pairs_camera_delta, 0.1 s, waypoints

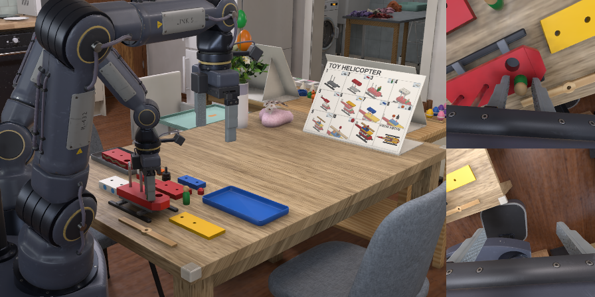R -16 -42 1173, 0 95 32, 50 28 -82, 110. L -198 121 1598, 0 95 32, 28 30 -91, 34. Base. Camera 693, 0 -95 -32

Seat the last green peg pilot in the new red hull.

R: position x=+0 y=-1 z=+0 rotation rx=+0.0 ry=+0.0 rz=+0.0 | L: position x=-1 y=-20 z=-7 rotation rx=+0.1 ry=+0.6 rz=+0.0 | base forward=+0 left=+1 turn_left=+0.0
